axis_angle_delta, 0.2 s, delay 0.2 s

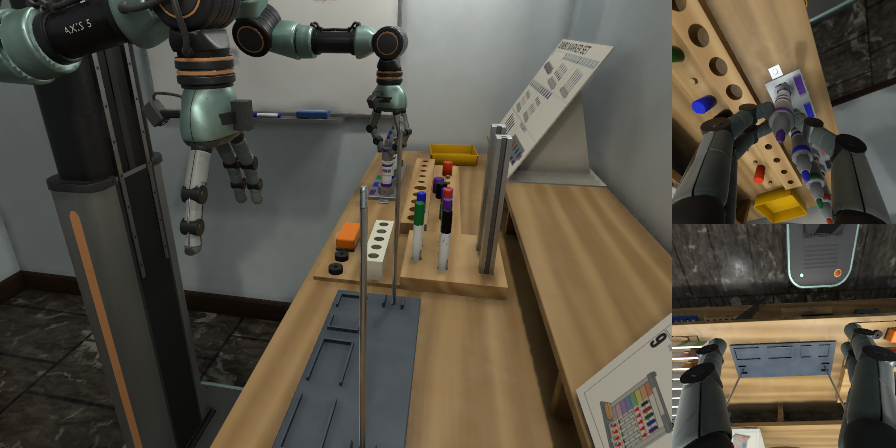R 243 -241 998, 0 0 -100, 0 100 0, 126, tips 0 -75 146, 12 74 147, -12 74 147. L 365 373 928, 0 0 -100, -90 44 0, 19, tips 0 18 145, 12 -18 147, -12 -18 146. Base. Camera 487 -690 1201, -21 89 -41, 97 22 -2

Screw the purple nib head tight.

right position: 0.0 0.0 0.0
left position: 0.1 0.0 0.0; rotation: 0.00 -0.01 -1.00 52.4; gripper: 0.4; thumb: 0.0 -0.9 -0.3; index: 0.0 0.7 -0.2; middle: 0.0 0.6 -0.2
base: 0.0 0.0 0.0
